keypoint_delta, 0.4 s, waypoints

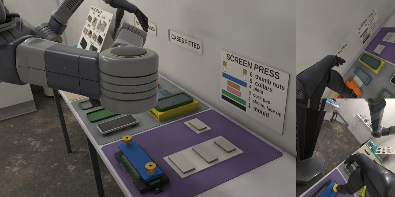R -159 412 816, 0 100 0, -77 0 64, 70, tips 15 5 124, 23 89 125, 6 89 125, -10 40 66, -21 39 60. L -94 298 1210, 0 100 -1, -99 0 -14, 96, tips 15 12 123, 21 -106 124, 4 -106 125, -13 -107 122, -28 -104 102. Base. Camera 610, -4 44 90, 100 9 0

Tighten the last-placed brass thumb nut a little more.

done
